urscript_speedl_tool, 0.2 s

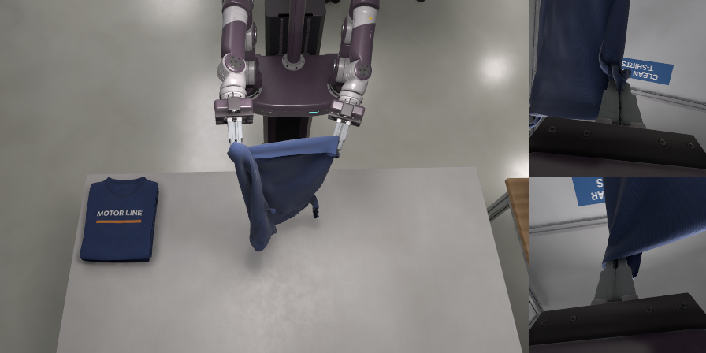R -78 956 536, 8 11 -99, 99 6 8, 4. L 198 1108 625, -29 35 -89, 95 0 -31, 7. Base. Camera 1732, -1 90 43, 100 1 0

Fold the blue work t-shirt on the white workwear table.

speedl(in_tool([0.079, -0.001, -0.037, -0.16, 0.31, 0.02]), a=5) # right
rq_move(246) # right
speedl(in_tool([-0.081, 0.091, -0.037, -0.13, 0.08, -0.02]), a=5) # left
rq_move(247) # left
set_base([0.000, 0.000, 0.00])
